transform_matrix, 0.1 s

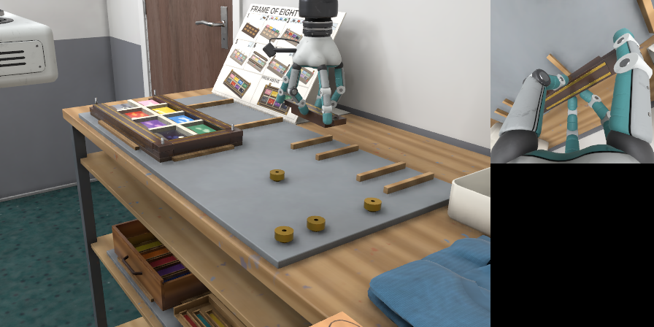R 697 -48 92, 1 0 -100, 99 -13 1, 28, tips 0 -23 146, 92 -30 144, 12 18 146, -12 18 146, -93 -30 144. Base. Camera -13 -855 369, 52 78 -36, 83 -55 0
matrix: 0.135 0.991 0.006 0.697 0.991 -0.135 -0.001 -0.048 0.000 0.007 -1.000 0.092; gripper: 0.028; thumb: 0.000 -0.023 0.146; index: 0.092 -0.030 0.144; middle: 0.012 0.018 0.146; ring: -0.012 0.018 0.146; little: -0.093 -0.030 0.144
base: 0.000 0.000 0.000

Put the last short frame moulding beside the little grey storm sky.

matrix: 0.307 0.952 -0.004 0.669 0.952 -0.307 -0.003 0.008 -0.004 -0.003 -1.000 0.105; gripper: 0.014; thumb: 0.000 -0.010 0.140; index: 0.090 -0.030 0.145; middle: 0.008 0.008 0.142; ring: -0.009 0.008 0.141
